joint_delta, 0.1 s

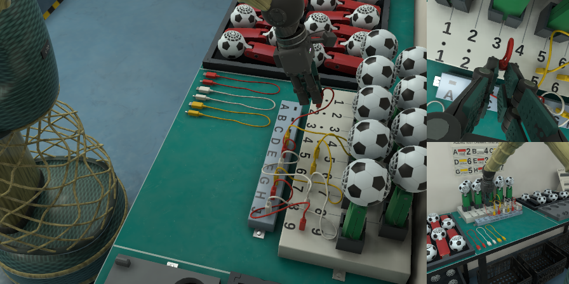R joints 140 -13 -13 86 22 -39 -3, 913 -222 153, 32 -7 -94, -20 -98 0, 11. Torso joints 518. Camera 798 -1071 889, -9 68 -73, 100 8 -5

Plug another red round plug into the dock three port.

R485502512525508588488490
